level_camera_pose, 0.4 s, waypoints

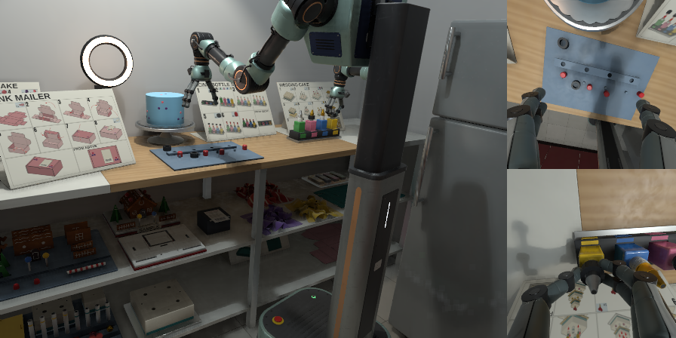R 446 340 1986, -7 100 3, -84 -4 -54, 23, tips 0 -21 145, 12 18 146, -12 20 146. L -198 246 1525, 0 100 0, 73 0 69, 126, tips 0 75 145, 12 -74 147, -12 -74 147. Base. Camera 466, 2 32 95, 100 -6 0
R611585747493600503416496446023t500500500i500500500m500500500 L451561631500600500573500569126t500500500i500500500m500500500 B500500500

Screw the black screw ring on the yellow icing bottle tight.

R611585746498600507405496531008t500525488i500480492m500479492
